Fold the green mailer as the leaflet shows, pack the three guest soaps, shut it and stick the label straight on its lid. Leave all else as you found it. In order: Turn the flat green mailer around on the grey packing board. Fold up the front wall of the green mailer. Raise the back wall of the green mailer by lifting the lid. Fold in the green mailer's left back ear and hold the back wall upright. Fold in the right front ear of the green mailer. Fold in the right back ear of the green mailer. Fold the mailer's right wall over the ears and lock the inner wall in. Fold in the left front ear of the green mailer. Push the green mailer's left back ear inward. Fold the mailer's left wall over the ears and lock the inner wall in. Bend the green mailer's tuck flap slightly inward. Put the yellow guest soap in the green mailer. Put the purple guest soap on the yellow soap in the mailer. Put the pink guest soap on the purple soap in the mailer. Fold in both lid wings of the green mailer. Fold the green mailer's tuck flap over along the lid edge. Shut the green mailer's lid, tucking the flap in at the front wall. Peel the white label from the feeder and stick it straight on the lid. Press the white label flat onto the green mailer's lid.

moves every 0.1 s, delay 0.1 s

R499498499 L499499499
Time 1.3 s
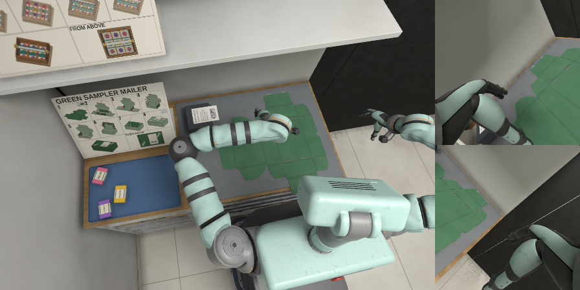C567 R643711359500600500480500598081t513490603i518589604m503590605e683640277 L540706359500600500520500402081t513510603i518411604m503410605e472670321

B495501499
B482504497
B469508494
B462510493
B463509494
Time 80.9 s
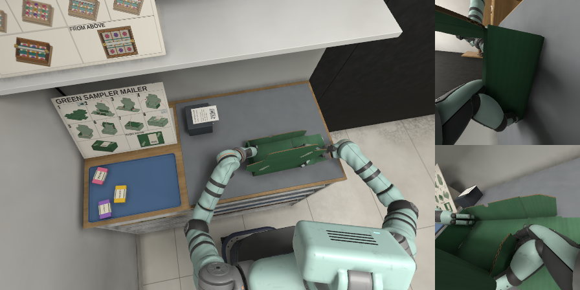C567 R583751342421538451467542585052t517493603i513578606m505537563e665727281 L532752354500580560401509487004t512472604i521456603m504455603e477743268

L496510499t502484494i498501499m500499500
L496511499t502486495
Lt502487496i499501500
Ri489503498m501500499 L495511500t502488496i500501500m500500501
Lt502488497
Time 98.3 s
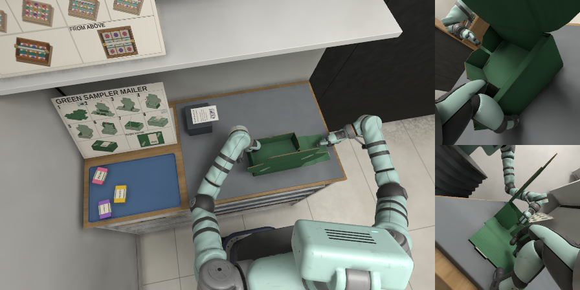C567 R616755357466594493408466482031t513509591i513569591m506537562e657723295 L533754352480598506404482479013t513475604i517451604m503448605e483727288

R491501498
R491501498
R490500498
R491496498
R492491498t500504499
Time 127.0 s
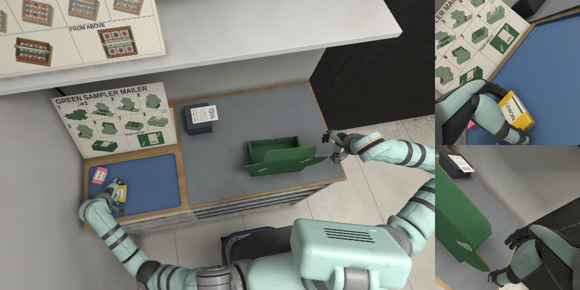C567 R596698332501599486486514598055t513506605i518573605m503573605e670668299 L396756306501600500503500400074t513503604i518420605m504413605e440732231

Lm500506500
Lm500506501
Lm500506501
Lm500506501
hold
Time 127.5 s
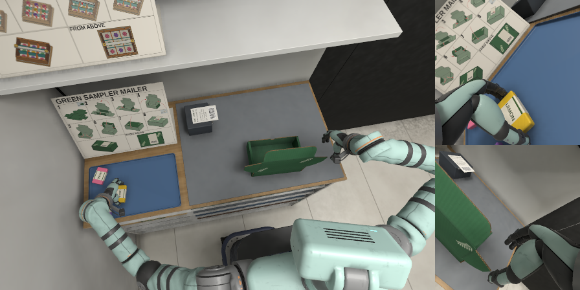C567 R596698332501599486486514598055t513506605i518573605m503573605e670668299 L396756306501600500503500400072t512503604i518420605m504417605e440732231

Lm500505500
hold
Lm500505500
Lm500505500
hold
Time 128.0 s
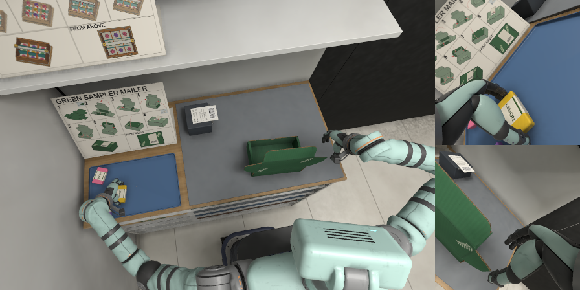C567 R596698332501599486486514598055t513506605i518573605m503573605e670668299 L396756306501600500503500400071t512504604i518420605m504420605e440732231

Lt500497500i500503500m500501500
Lt501491501i500506501m500502500
Lt501487501i500509501m500504500
Lt501485501i500510501m500505500
Lt500486501m500506500
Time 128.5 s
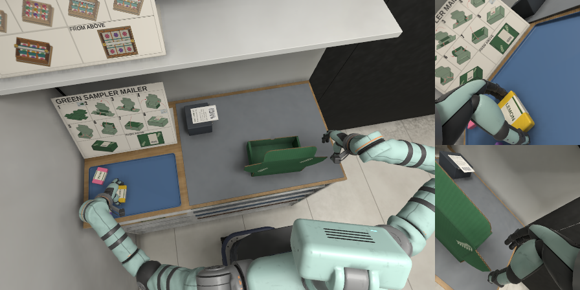C567 R596698332501599486486514598055t513506605i518573605m503573605e670668299 L396756306501600500503500400068t513502604i518421605m504420605e440732231

Li500511500
hold
hold
L501484499e498496503
L504469501500501500500
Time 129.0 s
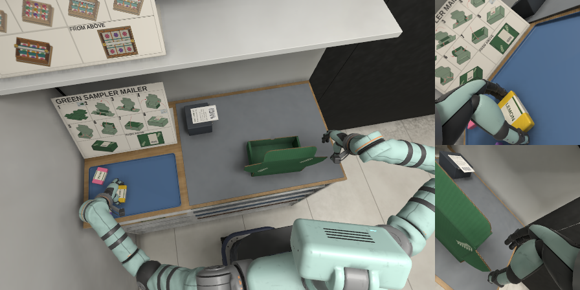C567 R596698332501599486486514598055t513506605i518573605m503573605e670668299 L396755306501600499503499400067t512501604i518422605m504421605e440732231

L520466507500507500500
L538469513500515500500
L553477520499522499500
L563484524499526498500e498497516
L568487525499528498500e501499521
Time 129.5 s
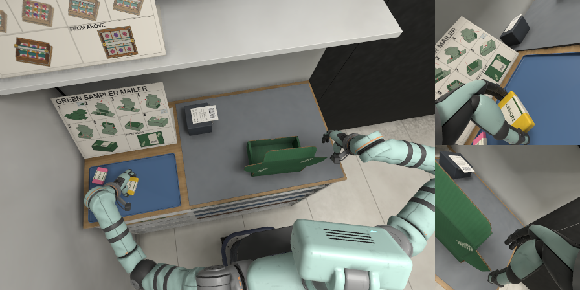C567 R596698332501599486486514598055t513506605i518573605m503573605e670667299 L414740313500600498478498403067t512502604i518422605m504421605e436727233

L569487526499528498500e501496526
L568487526500528498500e501494531
L568488525500528498500e504494536
L568488525499528497500e507494542
L569487526499528497500t502485501i499510501e512492546
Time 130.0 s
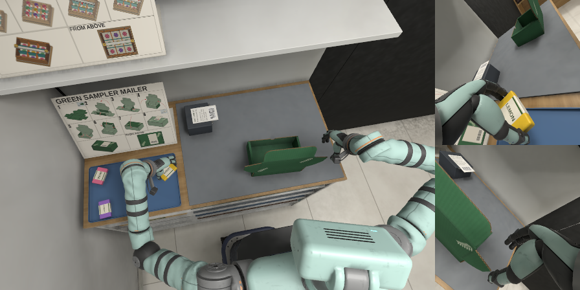C567 R596698332501599486486514598055t513506605i518573605m503573605e670668299 L451734326501600496432497427067t512502604i518422605m504421605e438725247

L569487526500528498500e517491550
L568487525500528498500e523490551
L568488524499527498500e528490552
L568488523500525498500e534489550
L567492520500519498500e538492543
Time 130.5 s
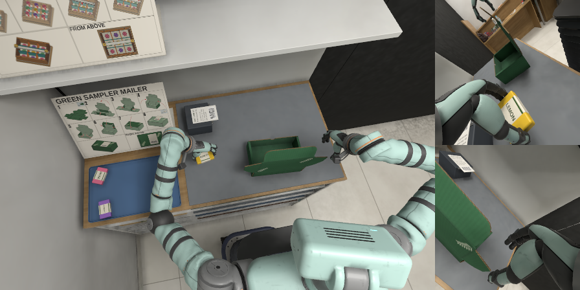C567 R596698332501599486486514598055t513506605i518573605m503573605e670667299 L489729339500600493404498471067t513502604i518422605m504421605e448720273

L566494516500514498500e540495535
L564497511500509499500e541499528
L563499508501505499500t499486500e541501522
L562501507501502499500e541502518
L561502506e543502516
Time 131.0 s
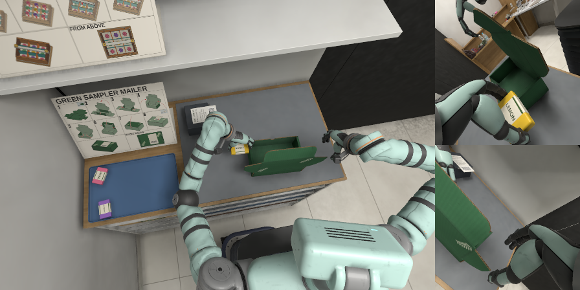C567 R596698332501599486486514598055t513506605i518573605m503573605e670667299 L524728346500600492400499490067t513501604i518422605m503421605e470717291

L560504505
L556508505e533496511
L539519503e516497505
L520531501e507506497
L507536499e501510494
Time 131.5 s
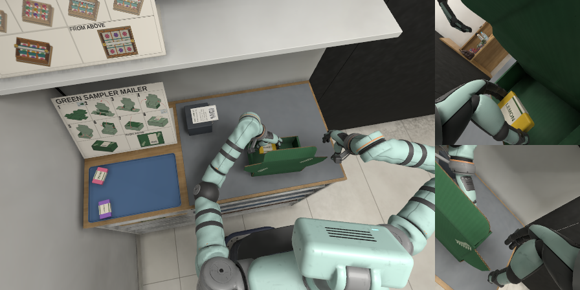C567 R596698332501599486486514598055t513506605i518573605m503573605e670667299 L551735348500600492400499490067t512502604i518422605m503421605e487716296

L502536499e499511493
L500528499503500500500
L500519498504500500500
L500513498505500500500
L499510498505500501500
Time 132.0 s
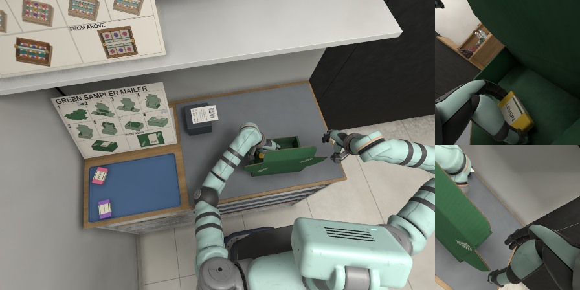C567 R596698332501599486486514598055t513506605i518573605m503573605e670667299 L552752348500600496400500490067t512502604i518422605m503421605e487722293

L499505498
Lt501485501
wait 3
Lt501489501i500507500m500504500
Lt500496500i500502500m500501500
L499498499t500501500i500499500m500499500
Lt500501500i500499500m500499500
Lt500502500i500498500m500498500
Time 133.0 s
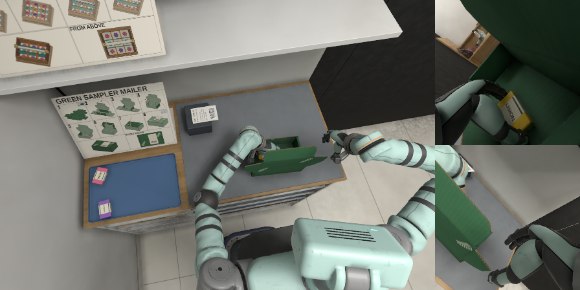C567 R596698332501599486486514598055t513506605i518573605m503573605e670667299 L552754348500600500400499490069t512502604i518421605m503420605e487725291

Lt500502500i500498500m500497500
Lt500505500i500494500m500494500
Li500494500
hold
Lt501500500
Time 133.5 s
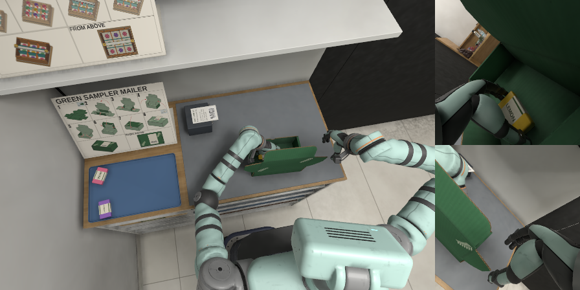C567 R596698332501599486486514598055t513506605i518573605m503573605e670667299 L552754348499600500400499490081t512508604i518414605m503415605e487725291

hold
hold
L499494499
L499478499
L499463499
L500456500
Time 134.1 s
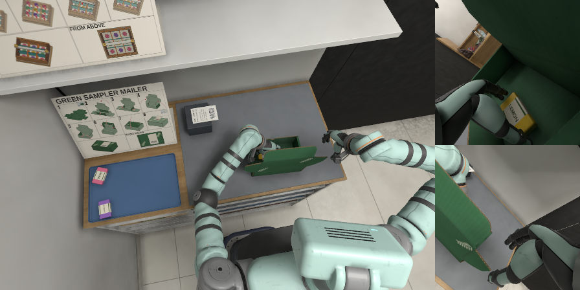C567 R596698332501599486486514598055t513506605i518573605m503573605e670667299 L552750348499600500400499490081t513508604i518413605m503414605e486723292

L496456499
L478464497499500499500
L458474496498500499500
L444485494497499499500e465495490
L436494491496497500500e461500483
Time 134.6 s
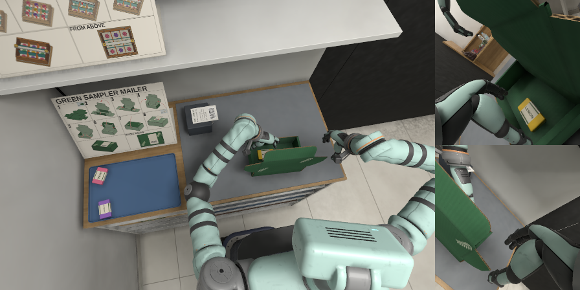C567 R596698332501599486486514598055t513506605i518573605m503573605e670667299 L543730348500600499401500490081t513508604i518413605m503414605e477713296

L433498487496489500500e455503475
L434499483497479500500e452506465
L438500478499470501500e452508456
L443501475500464502500e456507450
L447501475500461502500e461504449
